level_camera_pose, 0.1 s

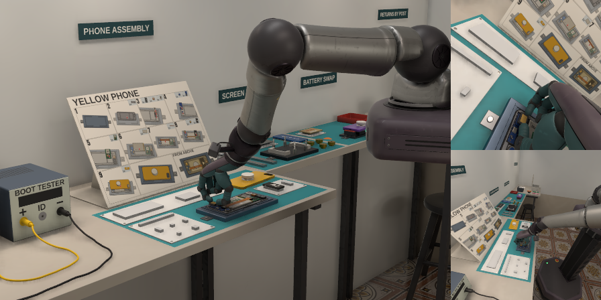R -28 510 1509, 1 100 0, -72 0 69, 6, tips 17 31 107, 18 61 108, 6 44 66, -10 41 60, -21 40 54. Camera 525, 0 24 97, 100 0 0
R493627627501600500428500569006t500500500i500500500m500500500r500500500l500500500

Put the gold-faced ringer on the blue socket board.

R493628627501600500428500570000t500503499i500496498l501500501
